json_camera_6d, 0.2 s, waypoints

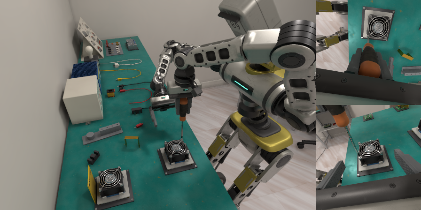R 49 69 863, 24 83 -50, -97 18 -18, 110. L 94 21 760, 3 81 59, -99 10 -9, 29. Base. Camera 694, -3 -80 -59
{"right": {"position": [0.049, 0.069, 0.863], "rotation": [0.059, -0.531, -0.845, -0.968, 0.177, -0.179], "gripper": 0.110}, "left": {"position": [0.094, 0.021, 0.760], "rotation": [0.132, 0.582, -0.802, -0.991, 0.103, -0.088], "gripper": 0.029}, "base": [0.000, 0.000, 0.000]}

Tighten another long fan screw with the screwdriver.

{"right": {"position": [0.049, 0.069, 0.863], "rotation": [0.059, -0.531, -0.845, -0.968, 0.176, -0.179], "gripper": 0.110}, "left": {"position": [0.094, 0.022, 0.761], "rotation": [0.130, 0.582, -0.803, -0.991, 0.103, -0.086], "gripper": 0.000}, "base": [0.000, 0.000, 0.000]}
